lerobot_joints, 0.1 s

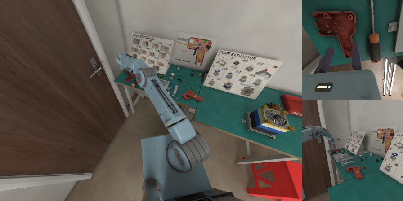R joints -18 73 18 35 -59 78 -132, 774 247 68, 28 -19 -94, -55 -83 0, 49. Torso joints 511. Head -9 55. Camera 11 174 688, 57 -8 -82, -15 -99 0
{"j1.pos": -18.4, "j2.pos": 72.9, "j3.pos": 18.1, "j4.pos": 35.4, "j5.pos": -59.2, "j6.pos": 77.5, "j7.pos": -132.2, "grip.pos": 68, "t1.pos": 510.9, "pan.pos": -8.5, "tilt.pos": 55.0}

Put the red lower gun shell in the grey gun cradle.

{"j1.pos": -18.4, "j2.pos": 73.1, "j3.pos": 18.1, "j4.pos": 35.4, "j5.pos": -59.2, "j6.pos": 77.4, "j7.pos": -132.1, "grip.pos": 68, "t1.pos": 510.9, "pan.pos": -8.6, "tilt.pos": 55.0}
